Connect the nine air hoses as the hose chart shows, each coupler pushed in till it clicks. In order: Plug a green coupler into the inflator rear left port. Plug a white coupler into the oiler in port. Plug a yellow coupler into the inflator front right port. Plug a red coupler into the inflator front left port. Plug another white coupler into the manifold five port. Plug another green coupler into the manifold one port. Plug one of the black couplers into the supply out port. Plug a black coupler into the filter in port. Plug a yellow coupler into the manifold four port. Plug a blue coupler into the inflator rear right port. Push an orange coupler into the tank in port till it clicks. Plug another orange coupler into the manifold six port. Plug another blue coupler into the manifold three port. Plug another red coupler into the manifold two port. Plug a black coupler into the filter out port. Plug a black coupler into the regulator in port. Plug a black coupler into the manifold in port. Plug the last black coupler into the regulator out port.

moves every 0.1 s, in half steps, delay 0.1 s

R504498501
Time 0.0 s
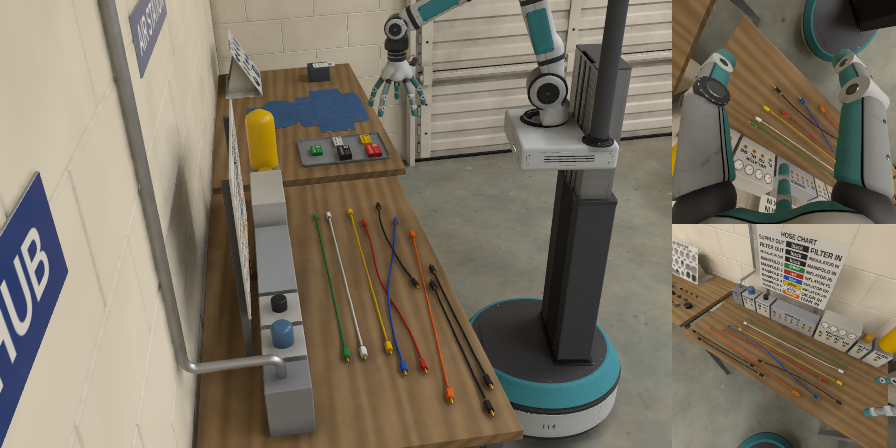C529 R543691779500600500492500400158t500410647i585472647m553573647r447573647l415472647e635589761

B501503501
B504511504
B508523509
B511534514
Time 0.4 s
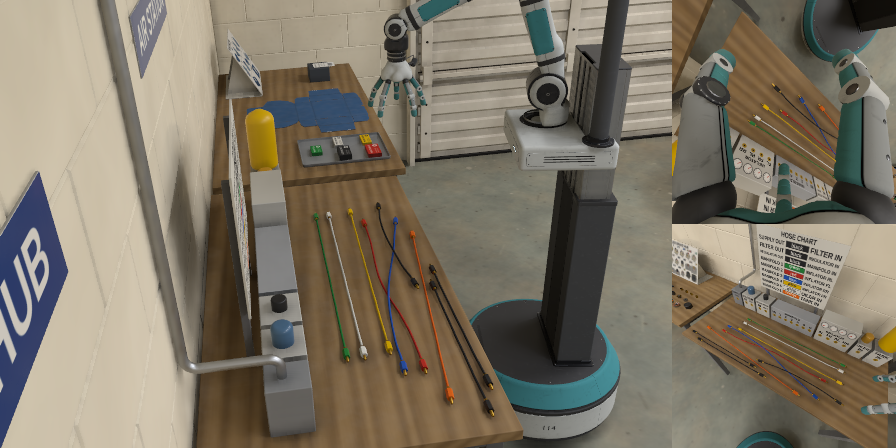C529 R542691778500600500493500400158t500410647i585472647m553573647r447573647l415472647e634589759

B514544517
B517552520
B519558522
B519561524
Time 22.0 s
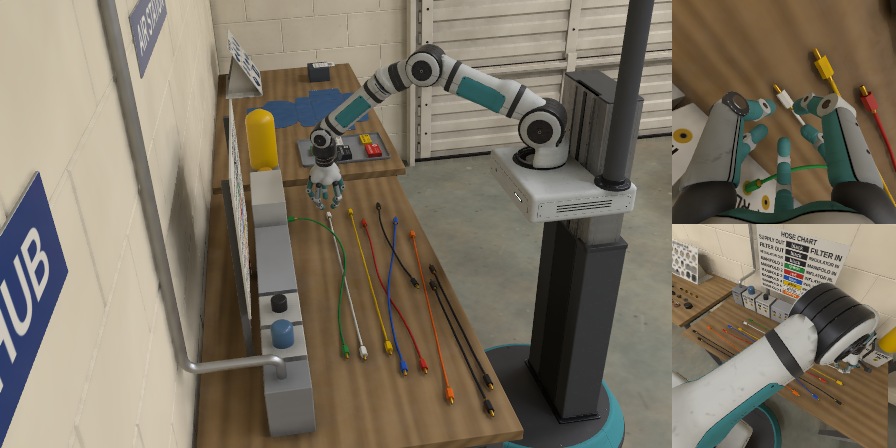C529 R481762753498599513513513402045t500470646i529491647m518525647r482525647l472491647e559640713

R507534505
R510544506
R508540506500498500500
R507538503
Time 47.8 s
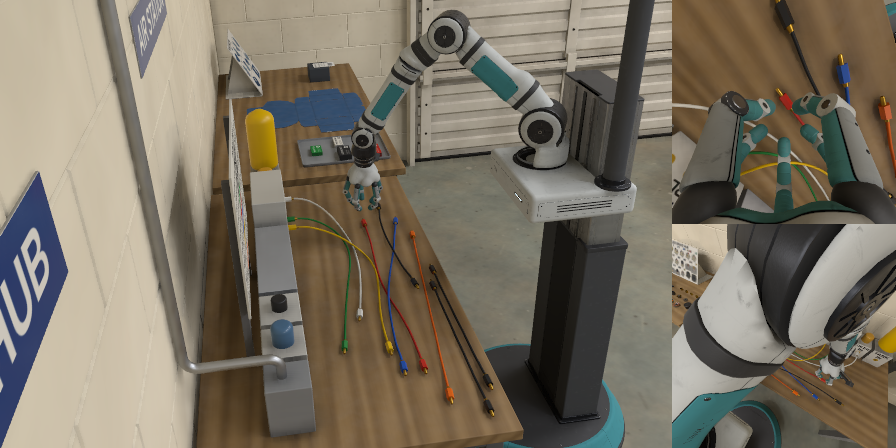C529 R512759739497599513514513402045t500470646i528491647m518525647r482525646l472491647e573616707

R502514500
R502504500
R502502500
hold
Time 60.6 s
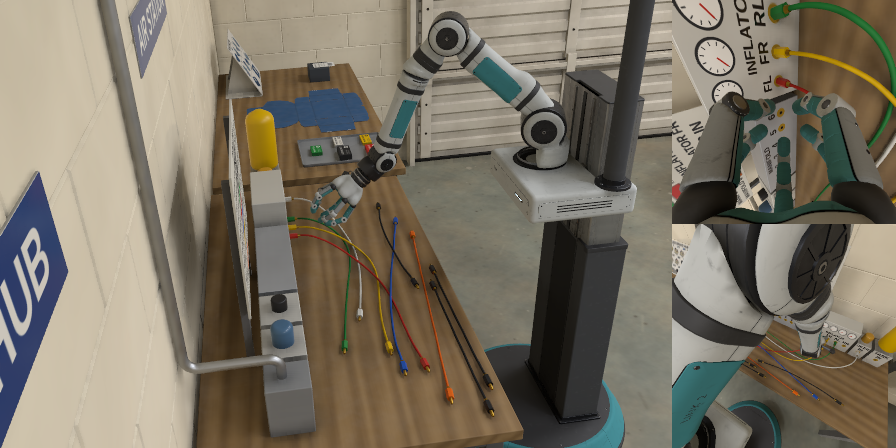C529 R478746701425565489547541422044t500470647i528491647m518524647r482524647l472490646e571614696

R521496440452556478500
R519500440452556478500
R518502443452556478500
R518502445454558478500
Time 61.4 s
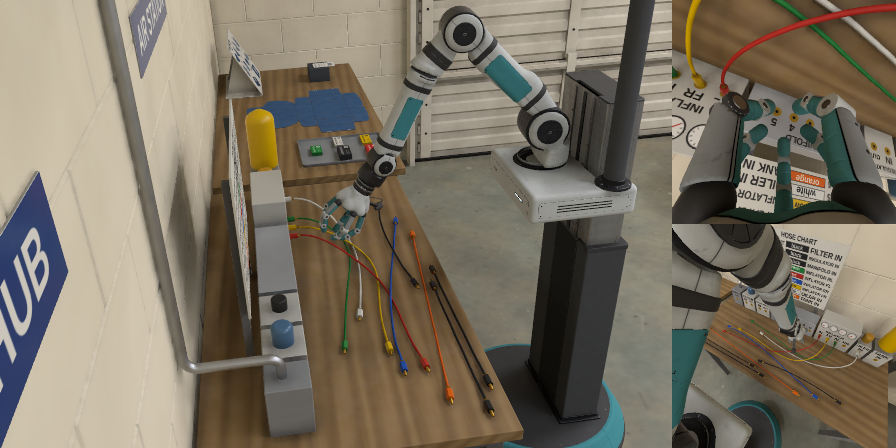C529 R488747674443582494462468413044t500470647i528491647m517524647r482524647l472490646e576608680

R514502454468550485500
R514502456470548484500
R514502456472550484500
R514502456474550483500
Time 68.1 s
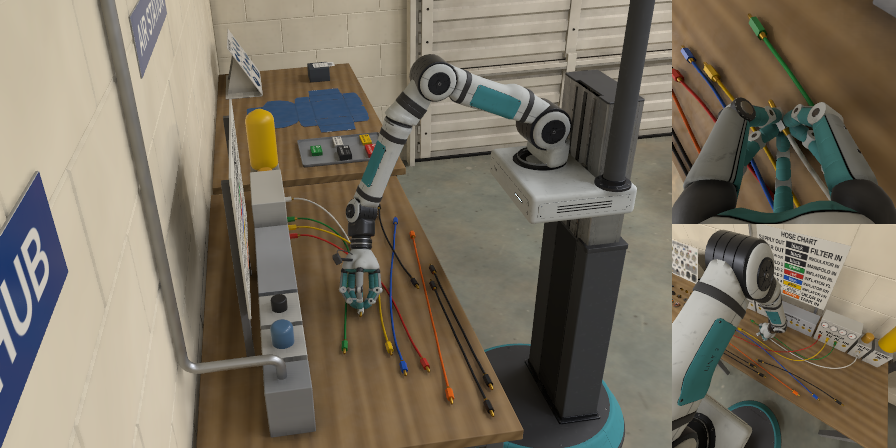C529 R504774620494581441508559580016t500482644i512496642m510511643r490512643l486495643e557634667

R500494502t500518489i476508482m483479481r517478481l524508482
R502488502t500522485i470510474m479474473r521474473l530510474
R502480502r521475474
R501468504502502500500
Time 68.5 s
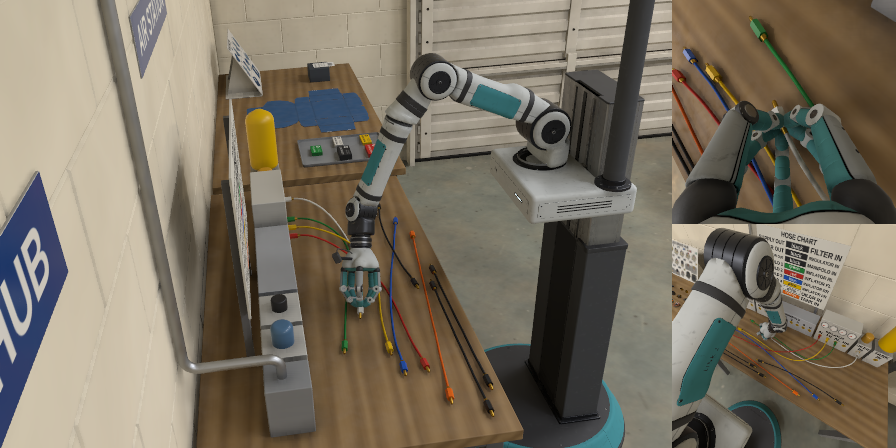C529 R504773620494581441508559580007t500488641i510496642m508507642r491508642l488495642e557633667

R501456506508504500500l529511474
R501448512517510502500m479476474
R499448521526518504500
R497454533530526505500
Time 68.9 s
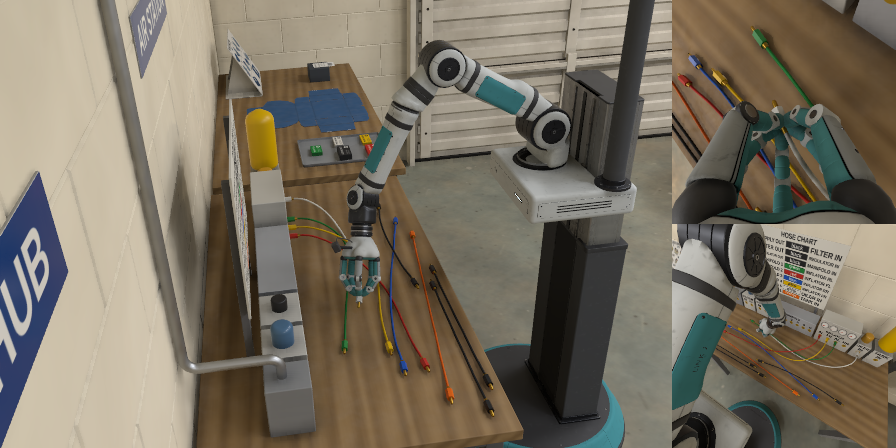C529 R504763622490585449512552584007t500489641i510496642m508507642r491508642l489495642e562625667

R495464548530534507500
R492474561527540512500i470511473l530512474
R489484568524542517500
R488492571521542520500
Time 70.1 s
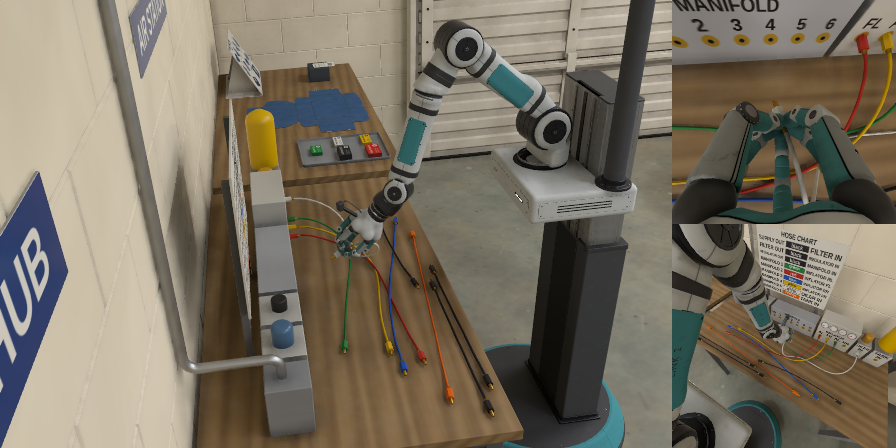C529 R493756665435575511564546561006t500489641i510496643m508507642r491507642l489495643e572614667

R457520547478526538500
R451524530477518534500
R448526516480512527500
R452524507486506518500
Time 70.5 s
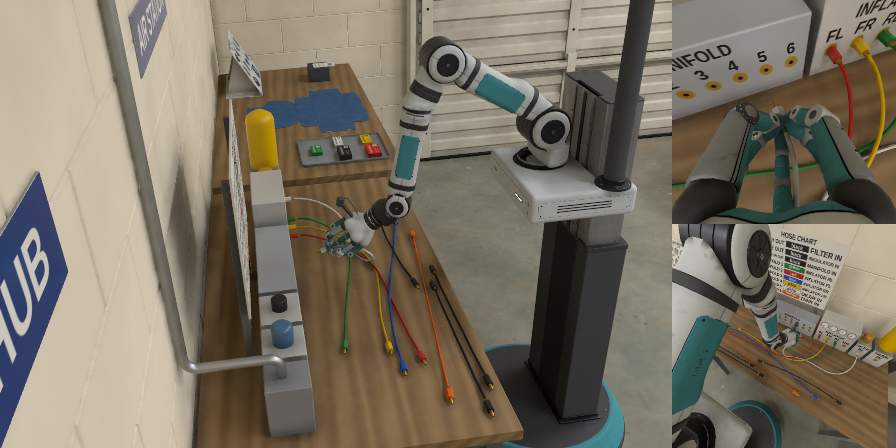C529 R483760674420559513558569542006t500489641i510496643m508507642r491507642l489495643e563624670

R461520501
R471512498498500502500
R484508500
R492504502
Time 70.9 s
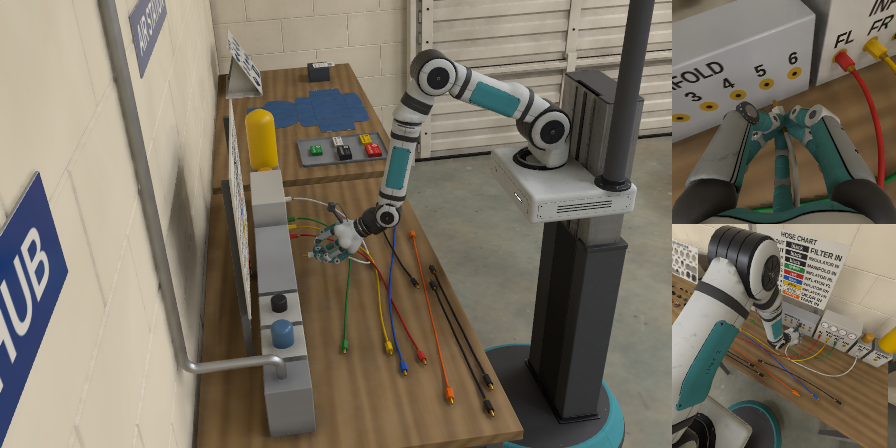C529 R475764674417555512555575537006t500489641i510496643m508507642r491507642l489495643e557632671

hold
R500498500
hold
R500498502
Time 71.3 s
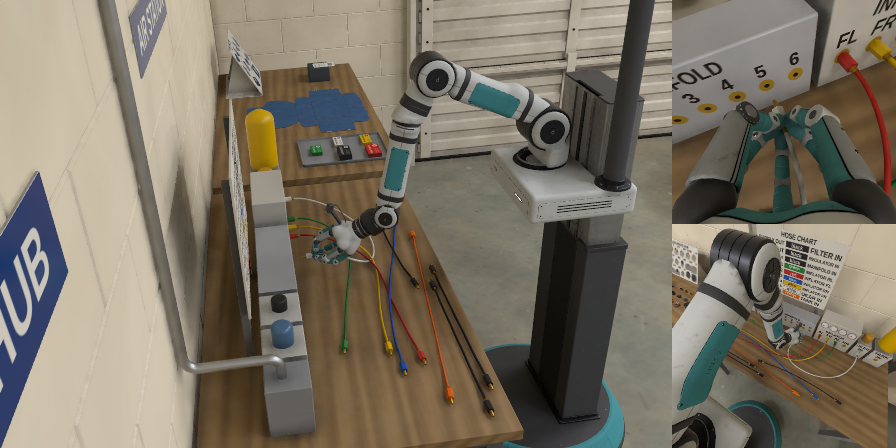C529 R474765673417555512555574538006t500489641i510496643m508507642r491507642l489495643e557633671

hold
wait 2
R494496501495500507500
R487494499491500514500
R484494500488500517500
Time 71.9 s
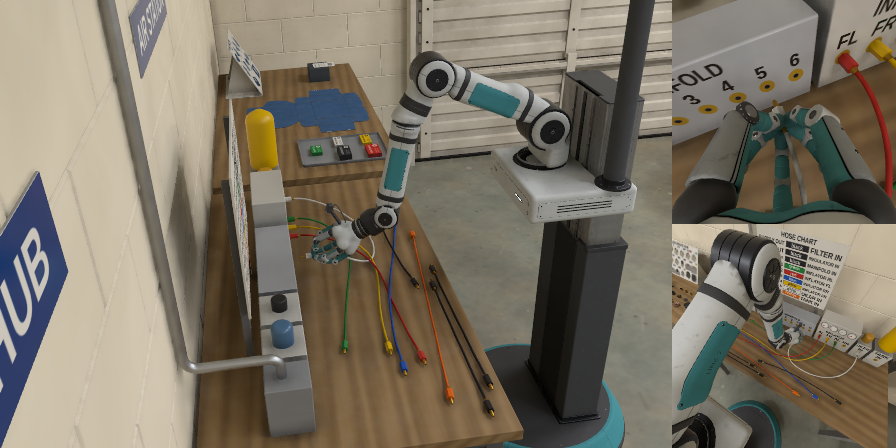C529 R474765674417555511555575537006t500489641i510496643m508507642r491507642l489495643e556634671

R484494502489498515500
R486498501492498510500
R487500499497500505500
R492504500
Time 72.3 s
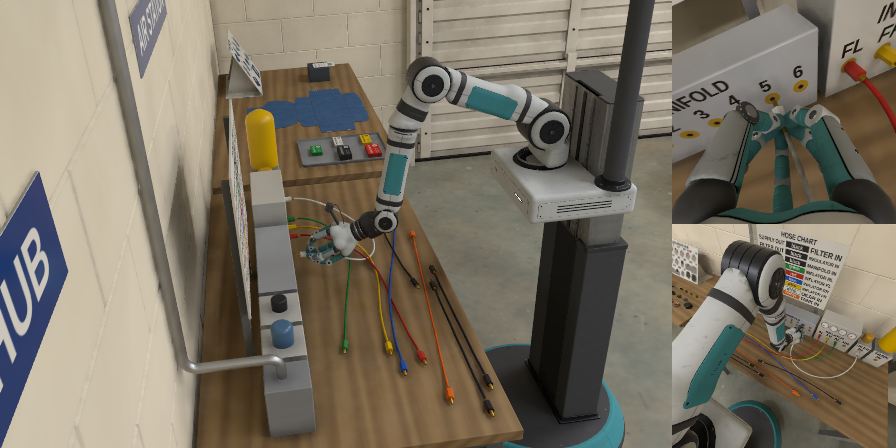C529 R469764673411546507545583531006t500489641i510496643m508507642r491507642l489495643e554637673

R496504499
R496502501
R496502501
R496500501
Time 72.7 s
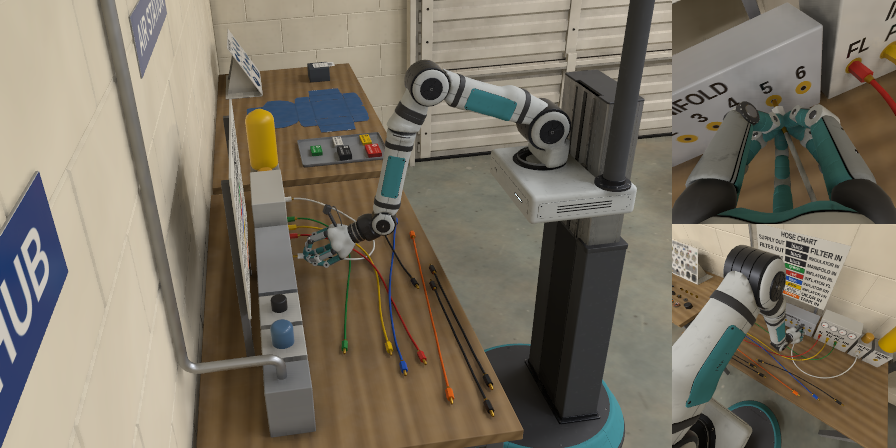C529 R468765673411545507545584531006t500489641i510496643m508507642r491507642l489495643e554639672

R496498499
R494496499
R492496502
R492496502
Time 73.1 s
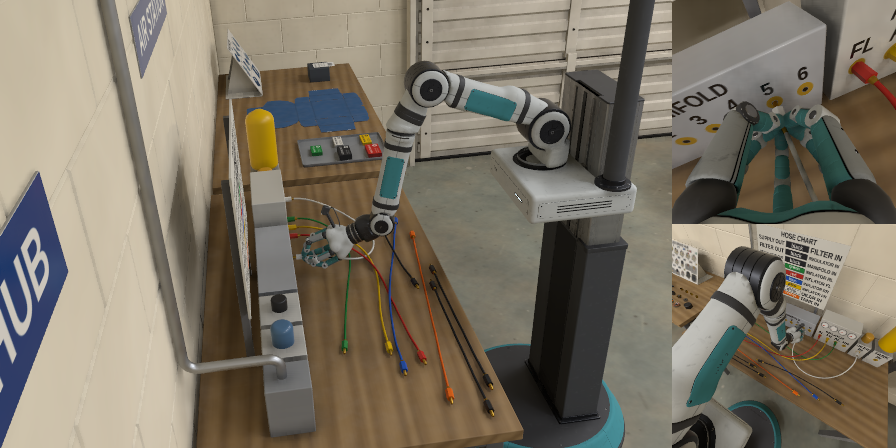C529 R467765672411545507545584531006t500489641i510496643m508507642r491507642l489495643e553640672

hold
hold
R498496502
R498496502
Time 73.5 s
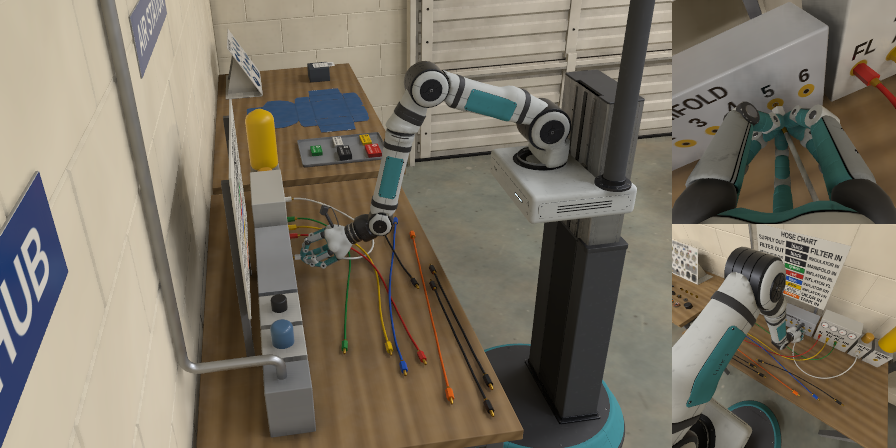C529 R466765672411546507545583531006t500489641i510496643m508507642r491508642l489495643e553640672

R492496500
R485496499
R483496498
R479496497
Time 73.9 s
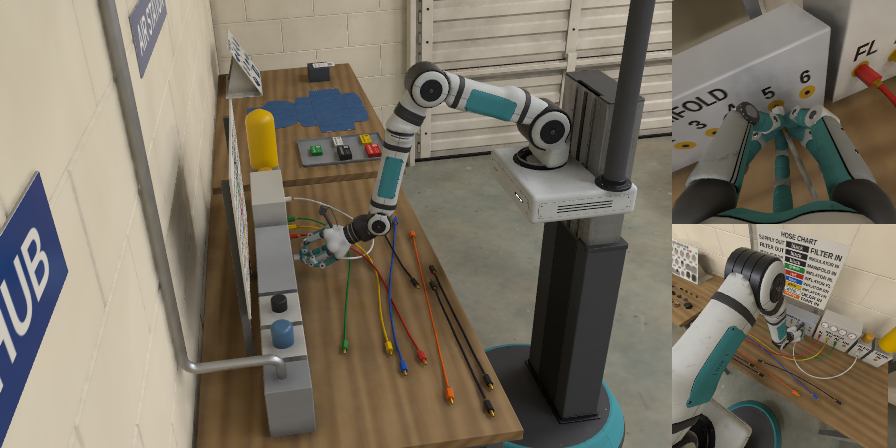C529 R465765672411546507546583531006t500490640i510496642m508507642r491508642l489495643e553640672

R477494497
R475492498
R475492498
hold
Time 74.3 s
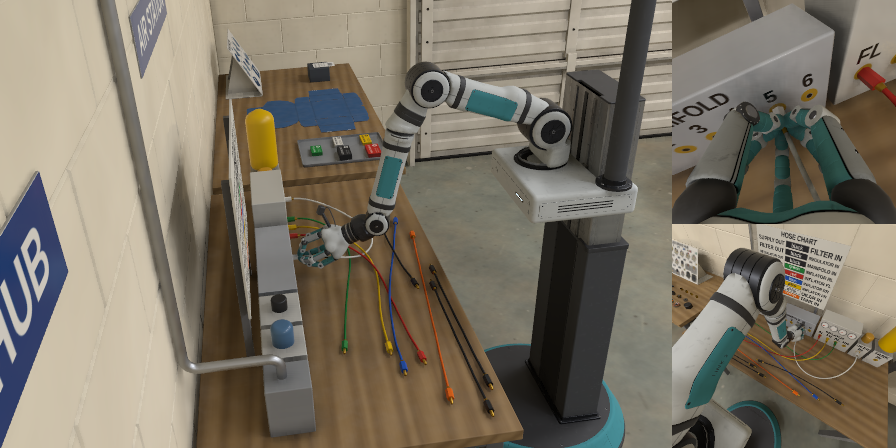C529 R463765672412546507546583531006t500490640i510496642m508507642r491508642l489496643e553640672

hold
R487494499
R492492500
R489492498
R485492497
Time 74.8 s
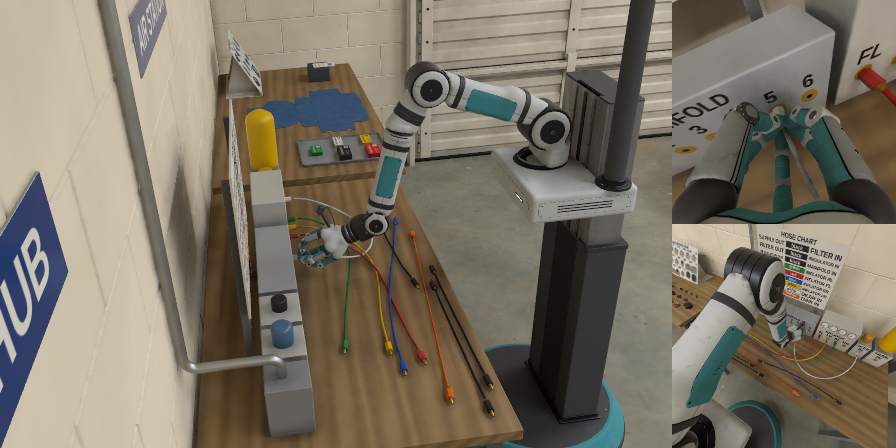C529 R463765672412546507546583531006t500490640i510496643m508507642r491508642l489496643e553640672

R479492499
R477492499
R477494497
R478496495
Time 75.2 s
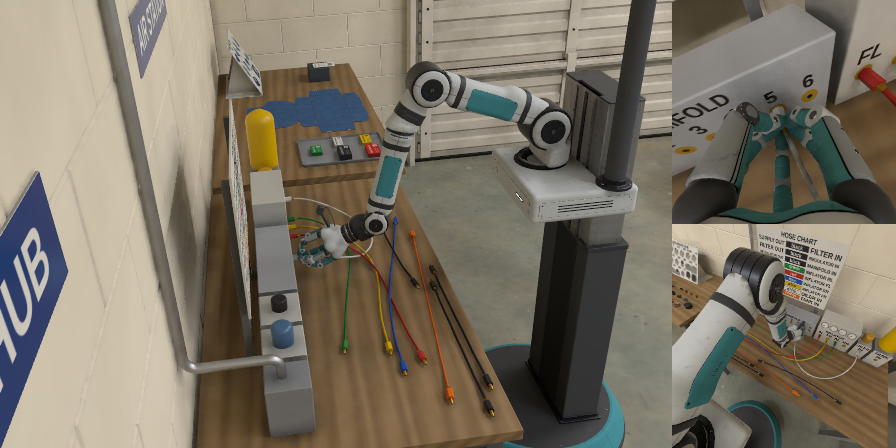C529 R463765672412547507547583531006t500490640i510496642m508507642r491508642l489496643e553640672

hold
R477494497
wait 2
R490496500t500513491i473509477m481478477r519478478l527509477
R503496503t500501498i489504491m491492491r509492491l511504491
R507496505t500486505i510497502m504510502r496509502l491498502
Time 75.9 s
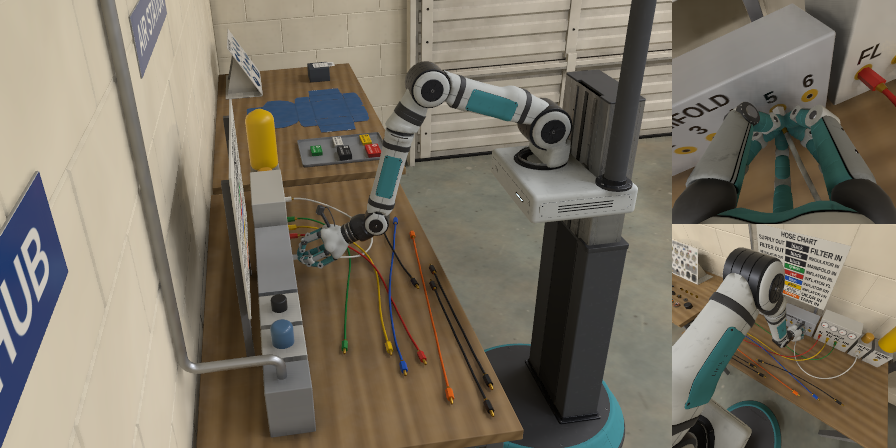C529 R463765672412546507546583531006t500490640i510496643m509507642r491508642l489496643e553640672

R511494504t500481506i518495504m509517504r492516504l483495504
R528482504t500483506i521494505m510520505r491518505l481495505
R543466507500500500500t500491502i513496503m507513503r493512503l487496503
R551446509501498494500i505499501m503504501r497504501l495499501
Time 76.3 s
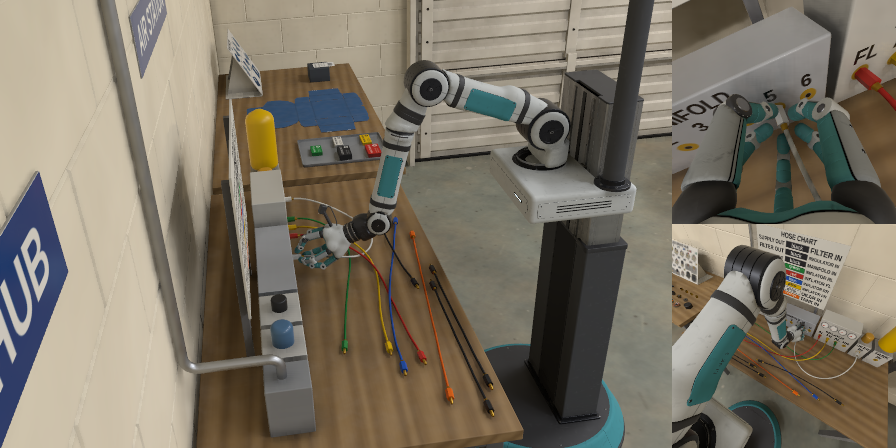C529 R466763672411546507545584531036t500473646i524492646m515520646r485520645l476492646e554638672

R559434505503494485500
R562428484509486475500m500499500l501500500
R559434454511478467500i499500500l501500500
R543456420512468462500
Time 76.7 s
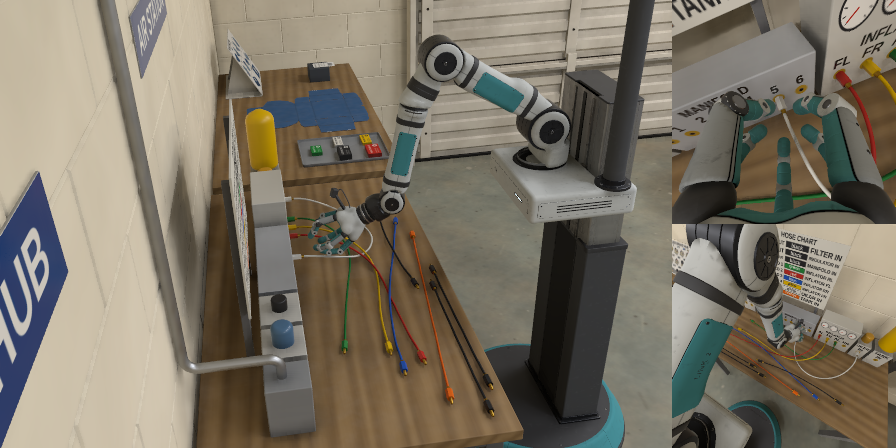C529 R478751671416554504552578536045t500470646i529491647m518525647r482525646l471491647e564621673

R528482399512464462500
R518500389512460464500
R513504386513458466500
R513504388513458468500
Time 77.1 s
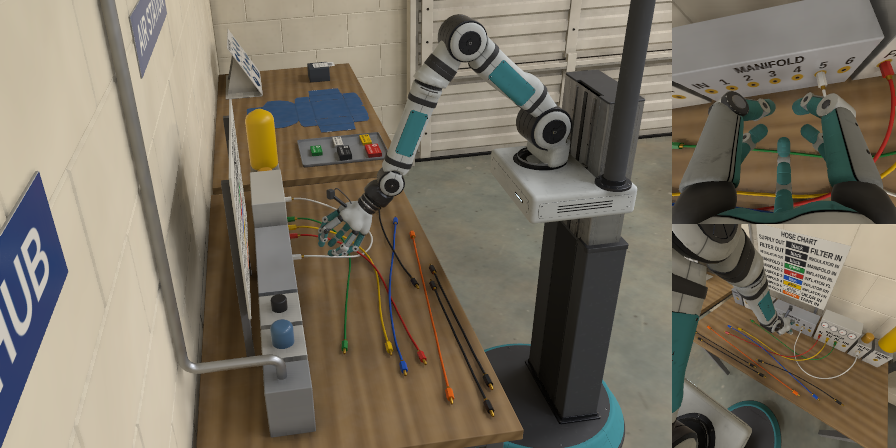C529 R485746651433574491558559556045t500470646i528491647m518525647r482524646l472490647e575611668

R511504389513458468500
R513504388514458470500
R512502384512456471500
R514504382512454473500
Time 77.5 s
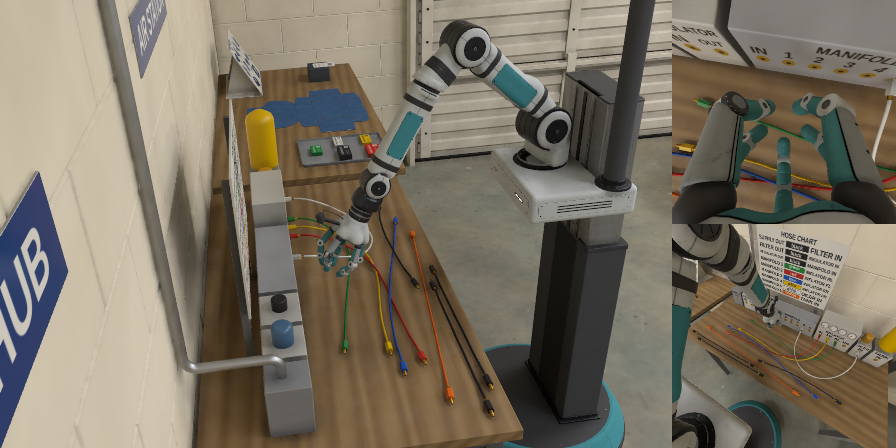C529 R488748628456588483549539578045t500470646i528491647m518525647r482524646l472490647e575613660

R513506386512454473500
R513508388513456475500
R512512393511456475500
R511524407509460477500
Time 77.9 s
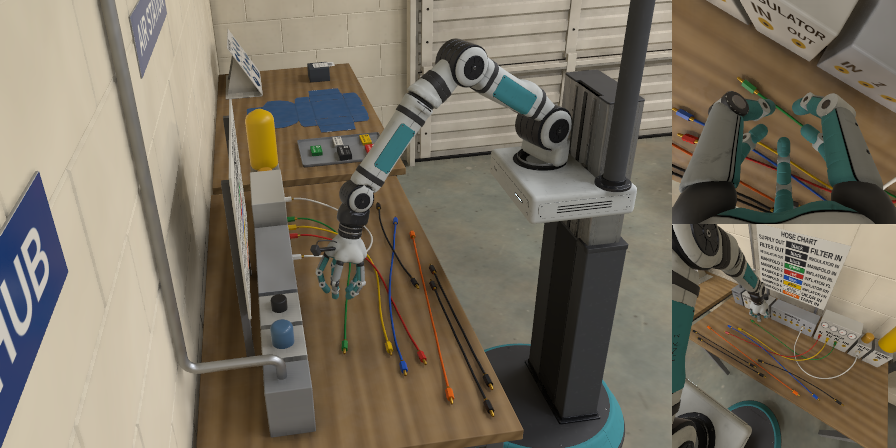C529 R491750602481597482526522594045t500470646i528491647m518525647r482524646l472490647e571622649

R508536428508468482500
R507540457506482488500
R504536483503492495500
R502524498
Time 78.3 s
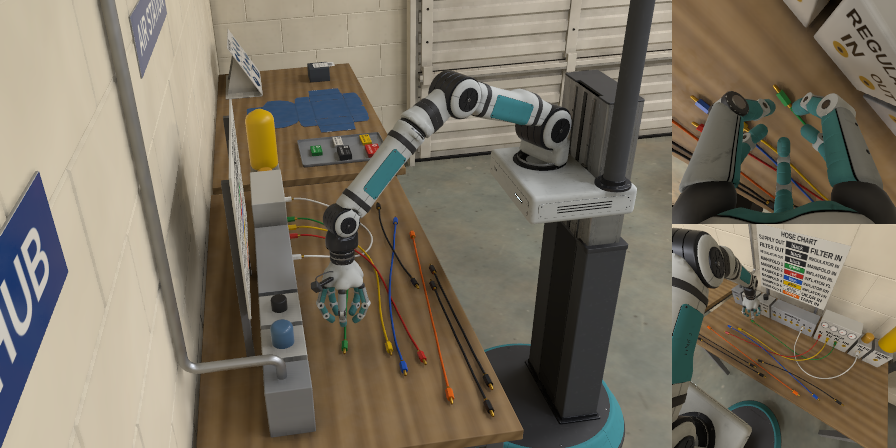C529 R493758586499599487506513599045t500470646i528491647m518525647r482524646l472490647e566637640

R500514502
R501506504498500500500
hold
hold
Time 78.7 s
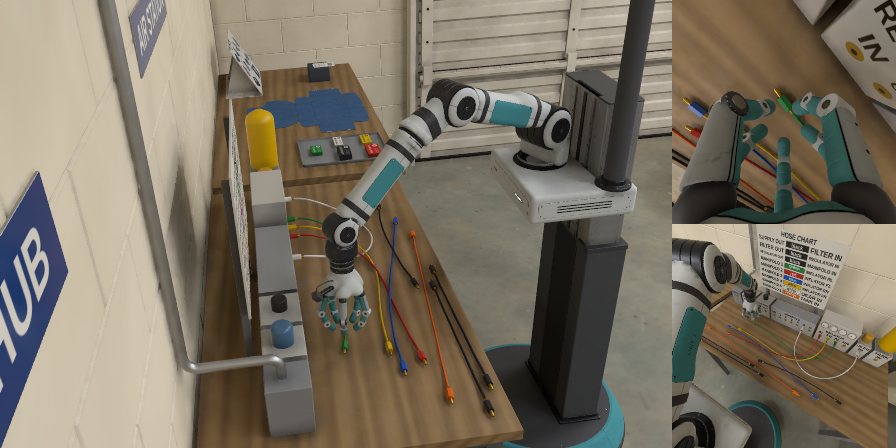C529 R493762586499599487504513599045t500470646i528491647m518525647r482524646l472490647e565641639

hold
R500516502
R499534504
R499544506
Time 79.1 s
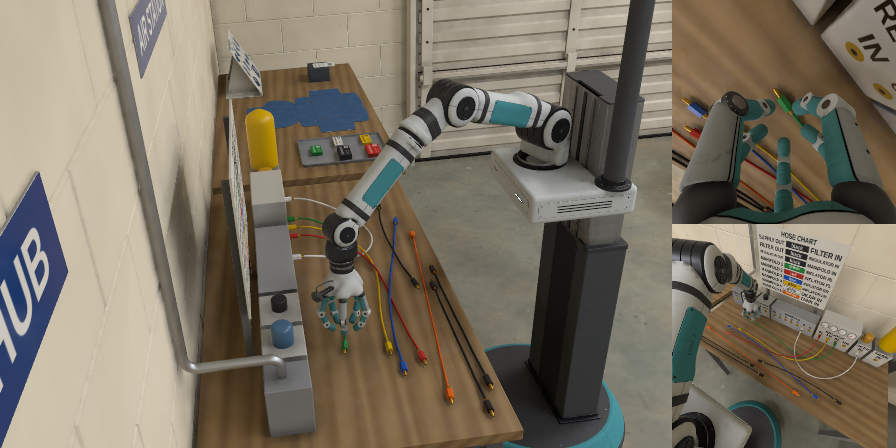C529 R493763586499599487504513599045t500470646i528491647m518525647r482524646l472490647e564642639

R499542506
R501538504
R500532502
R502522502
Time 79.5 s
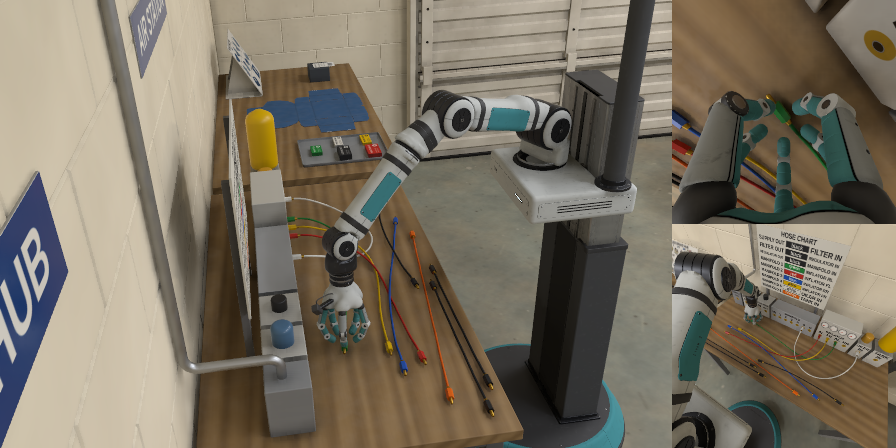C529 R493773587499599487505513599045t500470646i528491647m518525647r482524646l472490647e562648638

R502512502t500501500i498501500m499499500r501499500l502501500
Rt500499500i495502500m497496500r503496500l505502500
Rl505502500
R503504505i495501500m497496500r503496500l505502500
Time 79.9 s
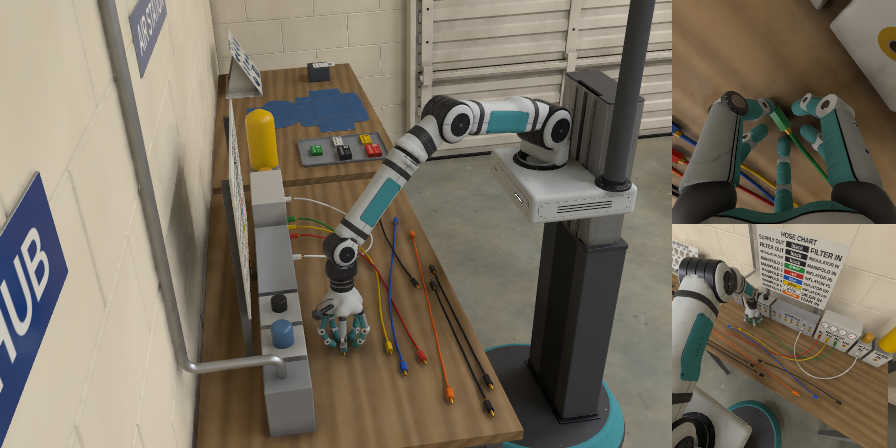C529 R492776586499599486505514599044t500469646i527491647m517524647r483523647l473491647e562650637

Rt500501500i498500499m499499499r501499499l502501499
Rt500505498i495502497m497496497r503496497l505502497
Rt500509497i491503495m495493496r505493496l509503495
Rm495493496
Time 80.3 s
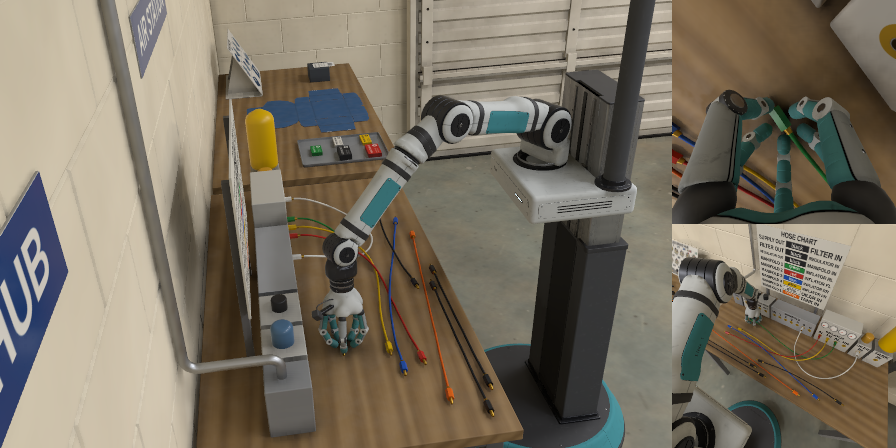C529 R492776586499599486505514599038t500468646i522493646m514520646r486520645l478493646e561651637

hold
Rt500504499i497501499r502497499l503501499
R503498503498500500500m498497499
R503494505480500501500r503497499
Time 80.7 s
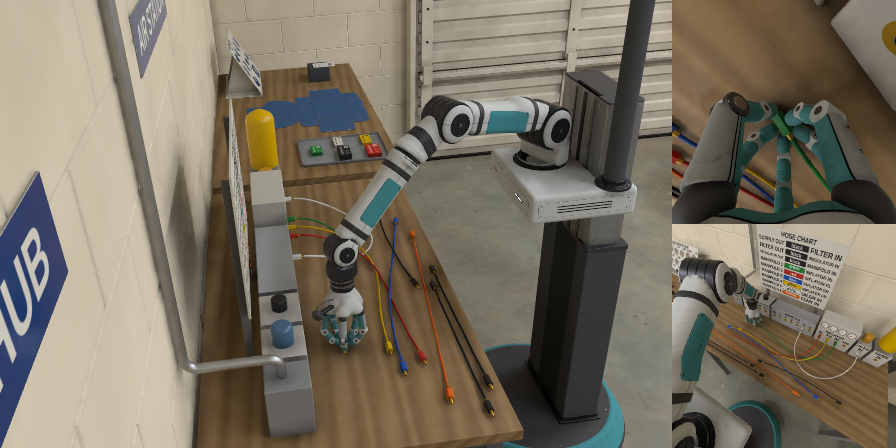C529 R493776586499599486505514599027t500474645i515495642m511515643r489515643l485495642e561651637

R504490509461500501500t500504499m497497499l502500500
R501486512453500503500t500504499i498501500m497496499r503496498
R501488512453500503500
R498490511457500502500m497496498l502501499
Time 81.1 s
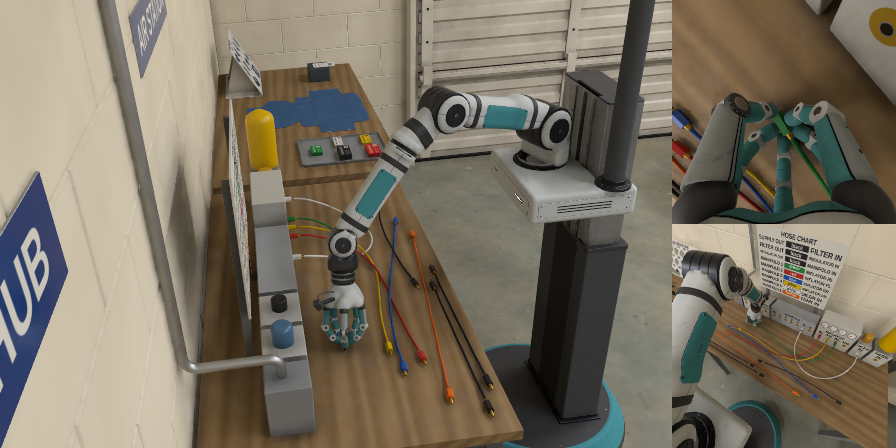C529 R493775587499595469504531595026t500474645i514495642m511515644r489515644l486495643e560646644

R500492510464500502500t500505498
R500496508474500502500t500504499i497501499m497497498r503497498l503501499
R501496504486500501500
hold
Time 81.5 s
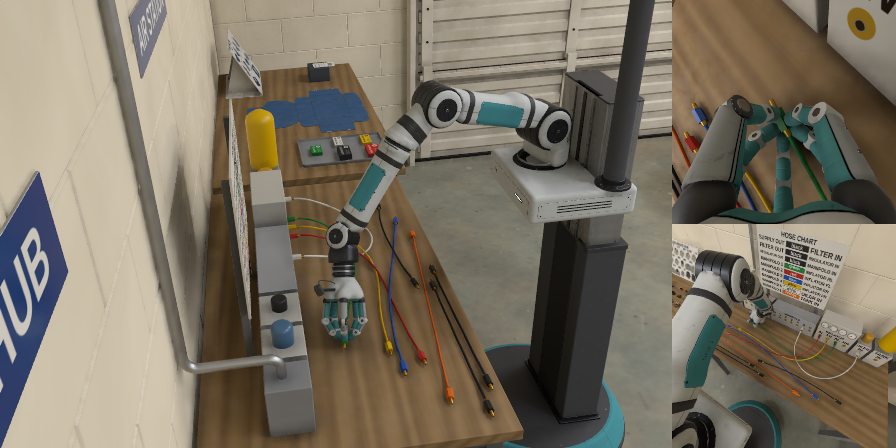C529 R493774588497581442504558581020t500479644i513496643m510513643r490513643l487496643e557646650

R500496502m497497499
hold
hold
R500494502t500503499i493502497m495494496r505494497l507503497
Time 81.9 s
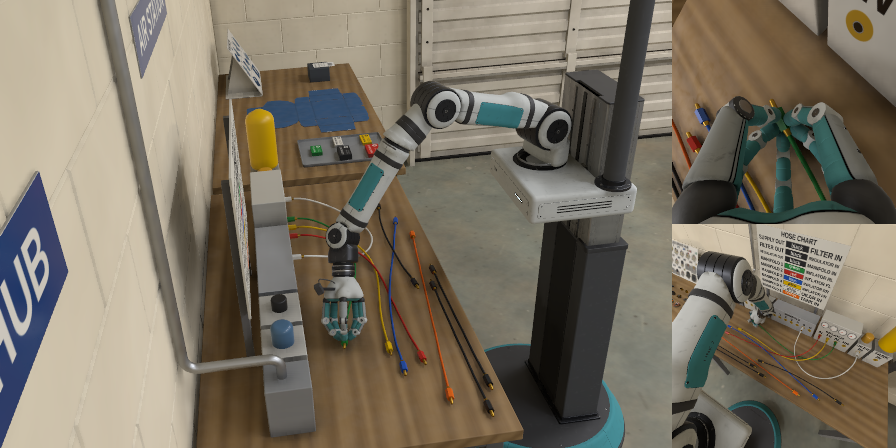C529 R493774588497580440503560580018t500480643i513496643m510512644r490512643l487495643e556646651

R502490502t500512494i482506488m488484487r512484488l518506488
R502482502t500522486i470510475m480474474r520474475l530511474
R503474503500502500500t500520487i469511473m480474473r520475474l531512473
R503464505504506501500m480476474r520476475l531512473
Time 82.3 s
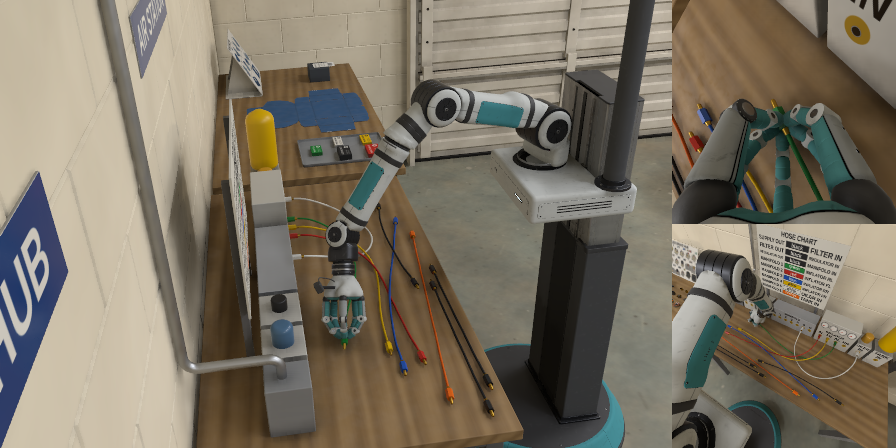C529 R493772588497580440503560580009t500487640i511495643m509509642r491509642l489495643e557645651

R504454507511514502500
R505452511515524503500i469512472m479476474l531512472
R506456519517534504500
R510462533518542506500t500516489
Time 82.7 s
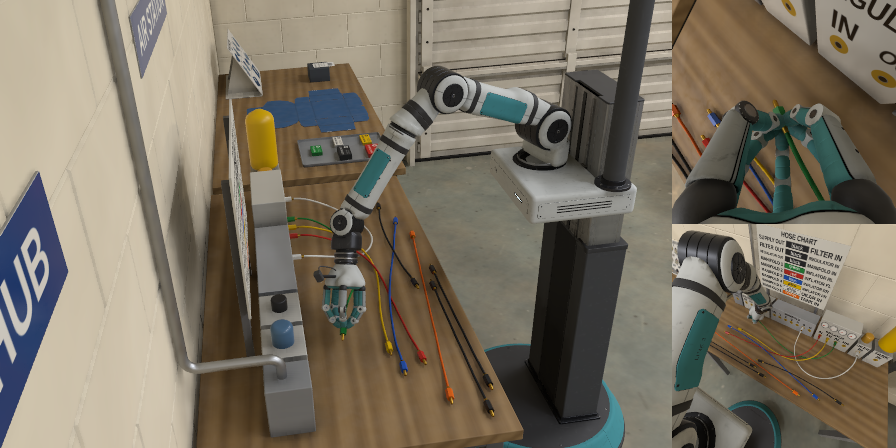C529 R493764589490584446511554583007t500489640i511495643m509508642r492508641l489495643e562635651

R512466544518546508500
R512474553515548513500
R511484555512550516500
R514494560510550516500
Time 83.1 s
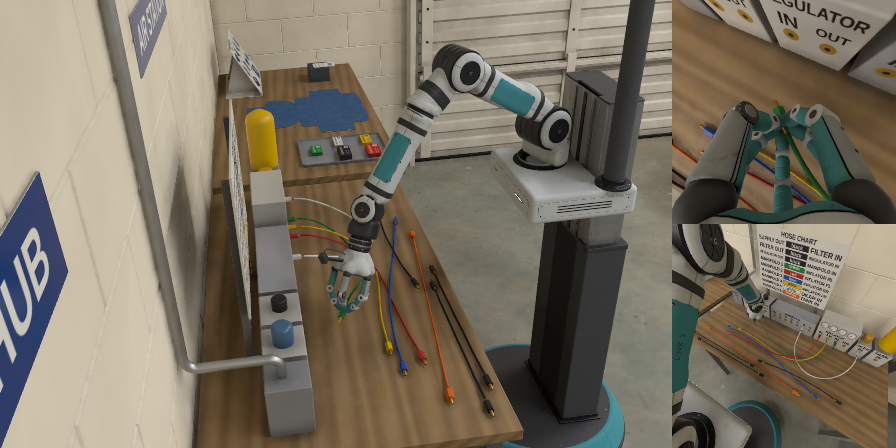C529 R494757598470588463536546581007t500489640i511495643m509508642r492508642l489495643e570622650

R515498564508550517500i468512471r520476474l532512471
R515502566505550521500
R513504567502548526500
R505506565498546527500
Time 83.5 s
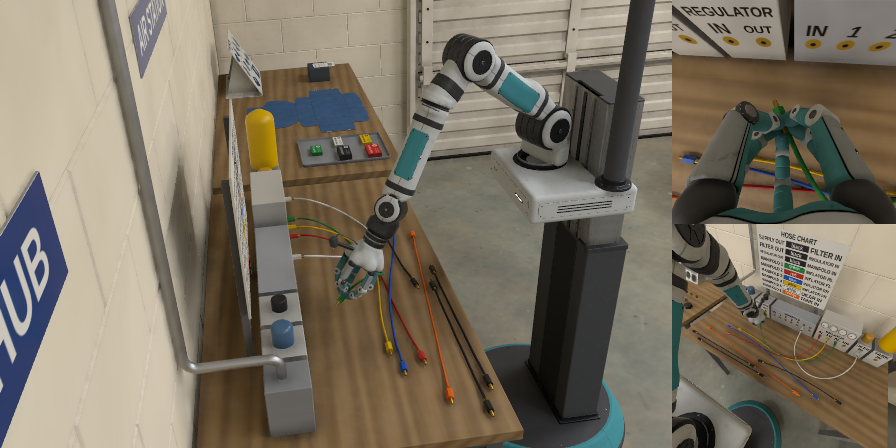C529 R496756611449584484558548566007t500489640i511495643m509508642r492508642l489495643e576617649

R496510563495544530500
R482518555489540533500
R469522542485536534500
R459524526484526530500
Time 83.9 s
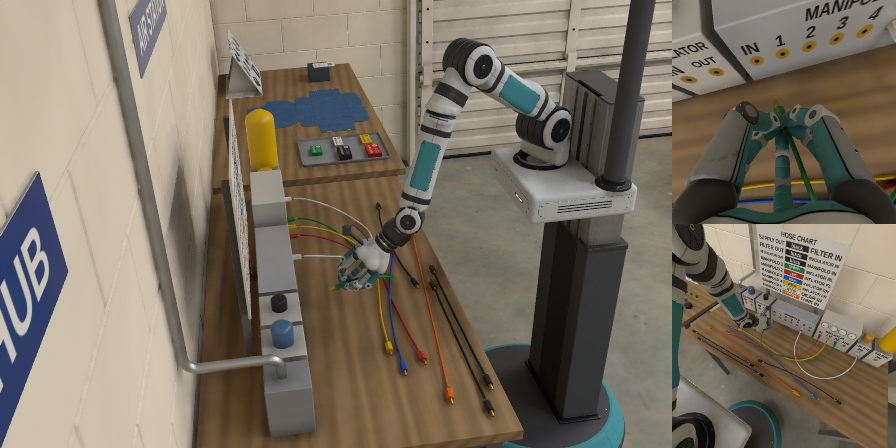C529 R495757623431573498564561547007t500489640i511495643m509508642r492508642l489495643e574620646

R456524512487518524500
R458522504493510514500
R463518498
R475510500
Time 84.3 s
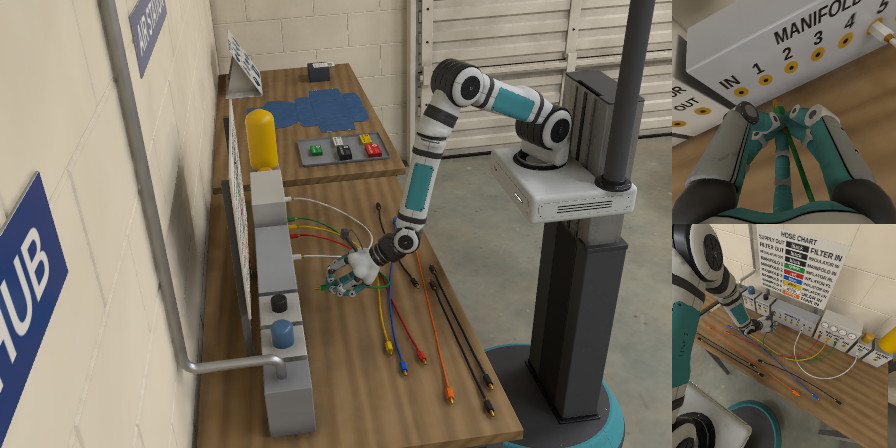C529 R484763627419558505557577528007t500489640i511495643m509508642r492508642l489495643e567631643

R488506501
R494500501
hold
R500498502
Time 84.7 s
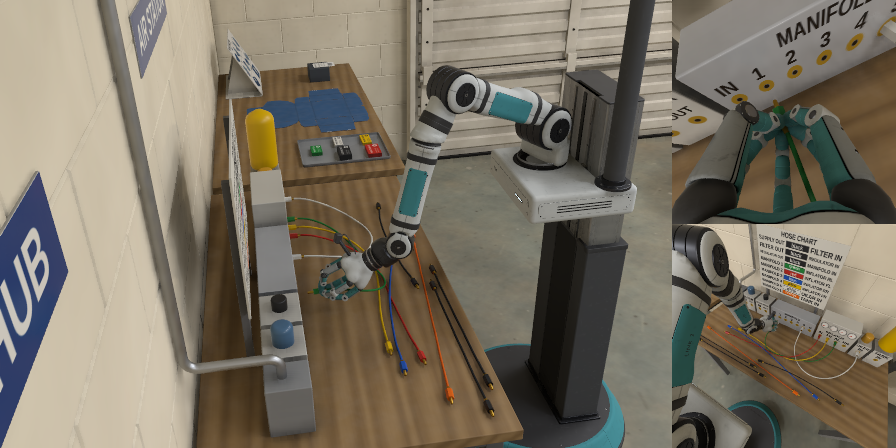C529 R480764627418557505556578528007t500489640i511495643m509508642r492508642l489495643e565634643

hold
hold
R494498501495500505500
R487496499492500512500
R483496498491502514500
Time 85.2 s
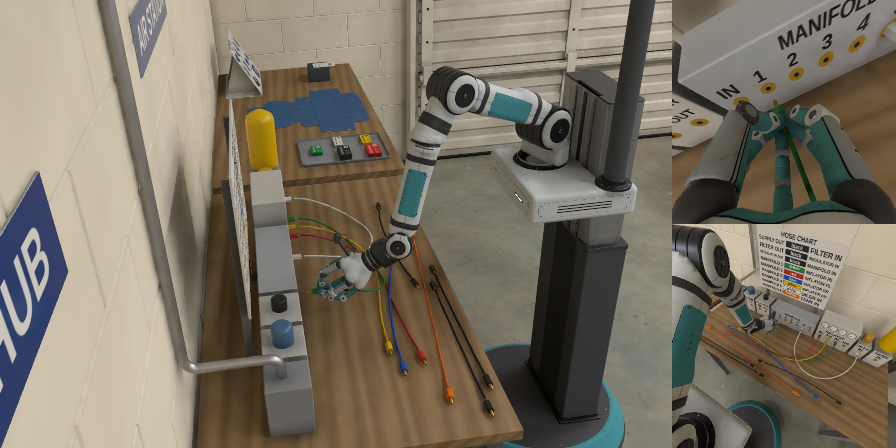C529 R479764627417555504554580526007t500489640i511495643m509508642r492508642l489495643e565635644

R483494498491502512500
R485498499494500508500
R488502501
R492502500
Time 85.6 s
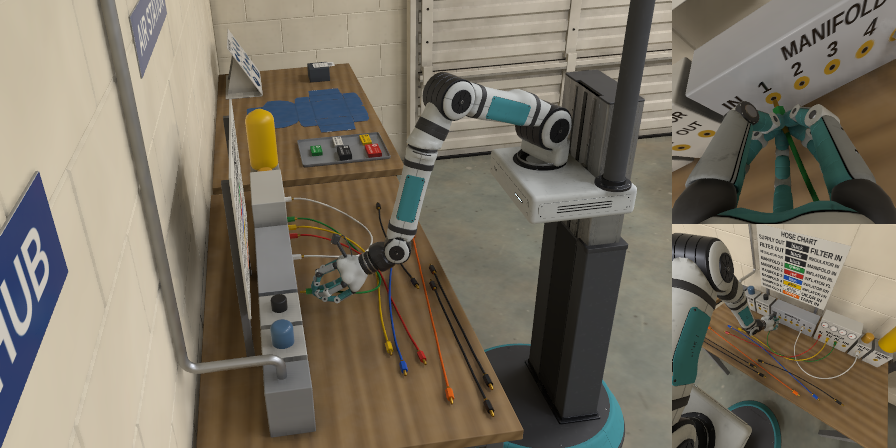C529 R475764626413550502549584522007t500489640i511495643m509508642r492508642l489495643e563638643

R496500499
R498502498
R498504498
R496502501
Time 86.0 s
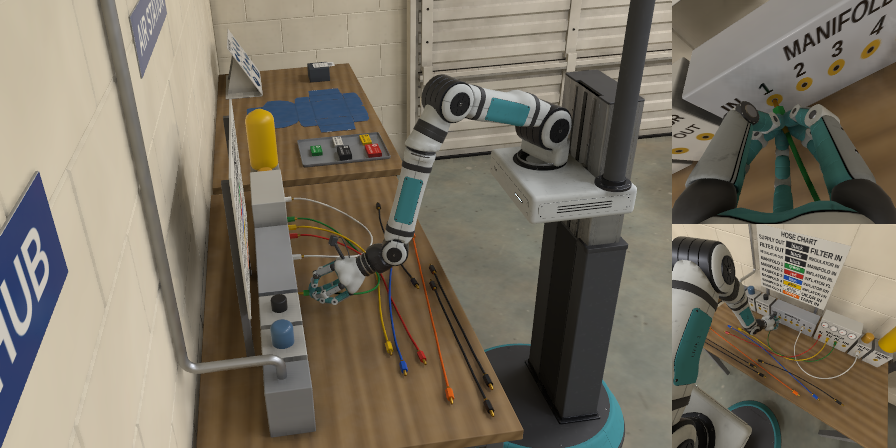C529 R473765625413549502549585522007t500489640i511495643m509508642r492508642l489495643e563640643

R494498501
R492494502
R490494500
hold
